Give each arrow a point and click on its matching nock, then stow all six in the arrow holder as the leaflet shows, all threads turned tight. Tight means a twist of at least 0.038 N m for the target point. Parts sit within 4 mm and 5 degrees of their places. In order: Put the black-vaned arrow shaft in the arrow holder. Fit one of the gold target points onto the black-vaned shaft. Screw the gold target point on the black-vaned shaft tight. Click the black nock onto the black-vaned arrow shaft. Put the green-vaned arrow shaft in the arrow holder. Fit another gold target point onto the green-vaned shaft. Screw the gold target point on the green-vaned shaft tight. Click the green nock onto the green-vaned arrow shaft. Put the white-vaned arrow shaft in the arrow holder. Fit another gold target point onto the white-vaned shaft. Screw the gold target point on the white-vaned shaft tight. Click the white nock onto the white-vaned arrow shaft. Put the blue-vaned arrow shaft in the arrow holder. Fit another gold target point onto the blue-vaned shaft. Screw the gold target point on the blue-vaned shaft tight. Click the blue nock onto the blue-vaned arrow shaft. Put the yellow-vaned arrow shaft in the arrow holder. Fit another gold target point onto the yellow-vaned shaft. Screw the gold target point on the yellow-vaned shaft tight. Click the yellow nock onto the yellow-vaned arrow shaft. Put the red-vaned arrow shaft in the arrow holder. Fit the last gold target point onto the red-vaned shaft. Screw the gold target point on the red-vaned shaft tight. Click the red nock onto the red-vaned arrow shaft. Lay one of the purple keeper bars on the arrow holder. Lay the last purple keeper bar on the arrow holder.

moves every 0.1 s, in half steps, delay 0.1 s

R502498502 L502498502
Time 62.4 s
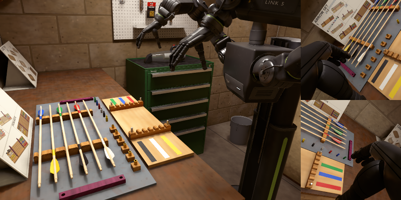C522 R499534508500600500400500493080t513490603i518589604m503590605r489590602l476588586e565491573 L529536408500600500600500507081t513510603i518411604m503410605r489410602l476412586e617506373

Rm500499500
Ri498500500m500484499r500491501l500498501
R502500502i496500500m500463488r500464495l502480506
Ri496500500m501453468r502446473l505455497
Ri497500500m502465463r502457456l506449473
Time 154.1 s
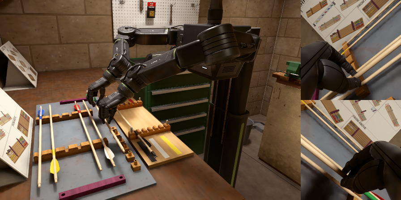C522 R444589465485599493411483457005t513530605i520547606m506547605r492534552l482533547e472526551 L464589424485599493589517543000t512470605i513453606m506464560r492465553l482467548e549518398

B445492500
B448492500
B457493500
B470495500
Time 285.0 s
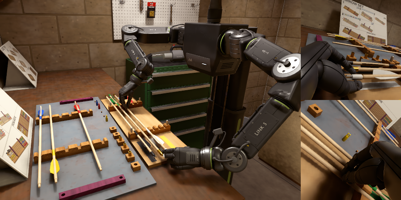C522 R474600484499600500410499456000t513538605i520545605m505538603r492535552l482534546e471526560 L516603397448544573585526545007t513475605i513447606m505463558r492466551l482465546e602538397

Lm500500502
Lm500500502r500500502l500500502
Lr500500502
hold
L498498500
L498496498
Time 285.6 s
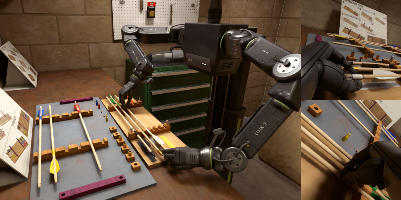C522 R474600484499600500410499456000t513538605i520545605m505538603r492535552l482534546e471526560 L516603397448544573585526545006t513474605i513447606m505463562r492466555l482467550e602538397

L501490494
L503488485
L511490471
L515498463t500496500i501505500
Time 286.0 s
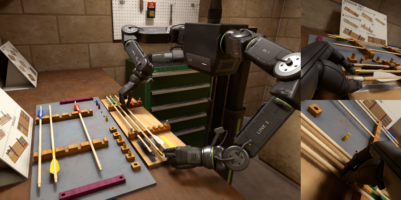C522 R474600484499600500410499456000t513538605i520545605m505538603r492535552l482534546e471526560 L517602395448544573585526545006t513474605i513447606m505463562r492466555l482467550e603537397

L512506467t500494500i501507500
L506512480t500494500i501507500
L500512492t500494500i501507499
Lt500494500
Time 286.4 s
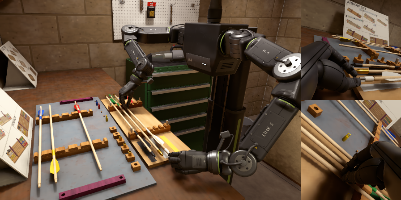C522 R474600484499600500410499456000t513538605i520545605m505538603r492535552l482534546e471526560 L520602390448544573585526545000t513468605i514454606m505463562r492466555l482467550e602538397

L494504503t500495498i501506498
L493502507t501491497i502510497m500500497r500500498l500500498
L490502512t500495498i501507498
L490502512r500500498
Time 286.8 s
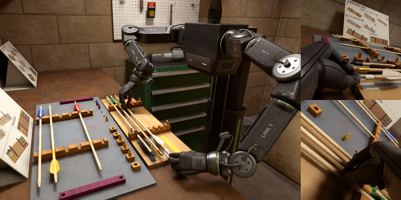C522 R474600484499600500410499456000t513538605i520545605m505538603r492535552l482534546e471526560 L519603391448544573585526545000t513465605i515457606m505463561r492466554l482467549e602538397

L490500512m500500498r500500498l500499498
L490498514m500500498
L490498514t501492497i501507497r500500498
L489498516m500500498r500499498l500500499
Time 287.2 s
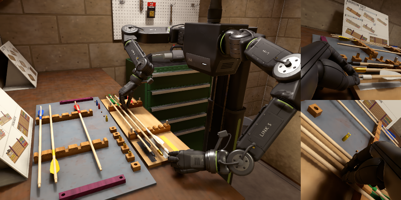C522 R474600484499600500410499456000t513538605i520545605m505538603r492535552l482534546e471526560 L519603392448544573585526545000t512466605i514458605m505463558r492466552l482466547e602538397

L487498519t501492497i501507497m500500498l500500498
L485498519m500500498r500499498
L485498519m500499498l500499498
hold
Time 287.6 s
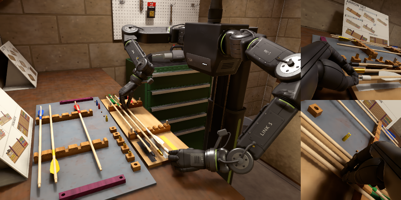C522 R474601484499600500410499456000t513539605i520545605m505538603r492535552l482534546e471526560 L518602393447544572585526546000t510465604i514458605m505463556r492465549l482466545e603538397

hold
hold
L493502507
L497502496
L500502490r499500499
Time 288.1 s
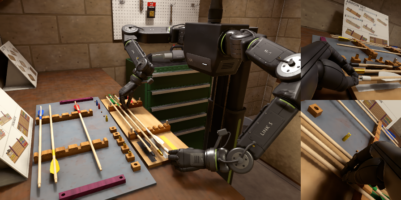C522 R474601484499600500410499456000t513539605i520545605m505538603r492535552l482534546e471527561 L518602393447544573585526546000t510465604i514458605m505462555r492464549l481465544e604537397

L503502483
L505502483m500500499
R498526502 L503496485500500498500t503492498
R496514503 L493474493495500497500t503496499i501503499m500501501r500500501l501500501
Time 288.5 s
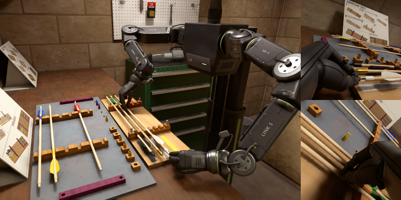C522 R474601484499600499410499456000t513539605i521546605m505538603r492535552l482534546e471527560 L519602391448544573585526545000t510465604i514458605m505462554r491465548l481465544e603538397

R496496503t500506498 L478448502489498496500t502504500i499495500m500501505r501502503l501501503
R488478502500500500500t500502500i500499500 L454428517480494492500t502509500i499489500m500501507r500501504l501502505
R479460498499500504500t500499500i500501500m500500499 L433422531471492489500m500501506l500501503
R464446495497500507500t499495500i500504500m500504500r500500501l500500501e501466506 L411434545465490486500i499492500m500500504r500500502
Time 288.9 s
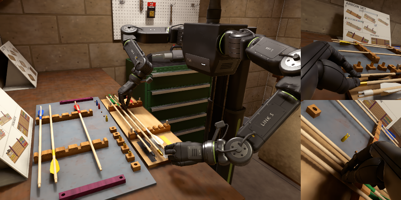C522 R473600484500600500410500457000t514538605i521546605m505539604r492535552l482534546e471526561 L516596390448549570586526545000t512469604i514454605m505464559r492466551l482466546e607535397

R449442491496502509500t499490499i500508500m500511501r500500502l500499502e501464506 L394450555463490487500r500500502l500500501
R430450487494502511500t498488499i499510500m500513502r500499503l501499502e501472506 L383466559463488487500
R415462483494500511500i499506500l501499502e501486504 L377476560463488487500r500500502l500500501
R409474481492500514500i499501500e500494502 L377480558463488485500r500500502l500500501
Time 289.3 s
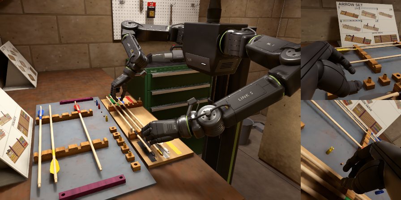C522 R463590482495600498410494457011t513529604i520555605m505550605r492534554l482533548e472520562 L497587399449568553585528544007t513474604i513447605m505464563r491466554l482467549e604530396

R409478481492500514500i500498500m500502500r500500501l500500502e501496494 L381480559463490485500
R411482482492500514500 L383480559463490487500
R411482482492500514500 L383480561465490486500l501500501
R411482482493500516500 L381482561465488486500
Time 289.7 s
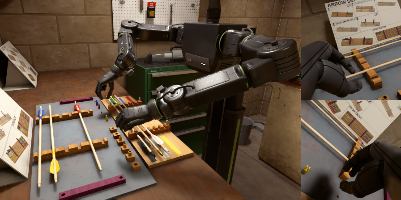C522 R448586478488599494410487457015t512525604i520554605m505553605r492534555l482533550e472519562 L477585407453581535585530543007t513475604i513446605m505463563r491466555l482467550e588528396

R411482482493500516500 L379482561463488485500
R411484482493502516500e502508477 L379484561463488485500
R411484482492502514500 L381484561463490487500
R411482482492500514500 L383484561465490486500
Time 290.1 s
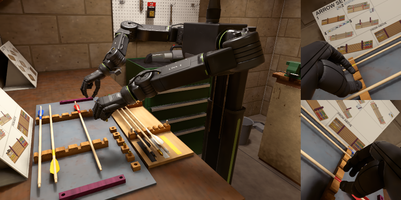C522 R434584474481598491412479458015t512525604i520553605m505553605r492534555l482533550e472521560 L459582415458589517585532542007t513475604i513446605m505463563r492466555l482467550e566523400

R413482482492500514500 L383484559465490486500e359476596
R413482480493500516500 L383486559465488486500e363480613
R417484481495500515500 L390486555467490488500e374488621
R441488487496500511500 L423488543476492492500e410500594
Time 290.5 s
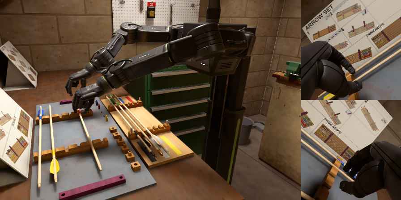C522 R417581470473596487413470460015t512525604i520553605m505553605r492534555l482533550e472522556 L437580424466594494585533541007t513475604i513446605m505463563r491466555l482467550e543519414

L460492526
hold
L501500504498500500500
hold
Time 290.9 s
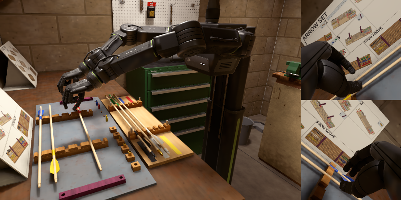C522 R411579469470594486415467460015t512525604i520553605m505553605r492534555l482533550e473524552 L429578428469594486585534540007t513475604i513446605m505463563r492466555l482467550e532518426

hold
hold
L502500502
L504498501
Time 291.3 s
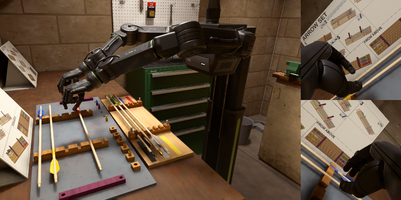C522 R411580469470594486415467460015t512525604i520553605m505553605r492534555l482533550e473524552 L429579428469594485585534540007t513475604i513446605m505463563r492466555l482467550e532518426

R504498501 L508498500
L511498502
R504498499 L509498502
hold
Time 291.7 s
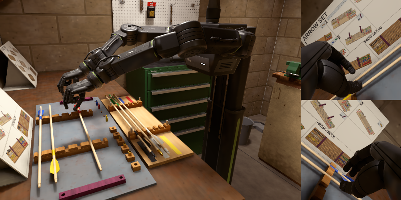C522 R411580469470594486415467460015t512525604i520553605m505553605r492534555l482533550e473524552 L430579428469594485585534540007t513475604i513446605m505463563r491466555l482467550e532518426

R504500501
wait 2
R502498502
B504503501
B514509502
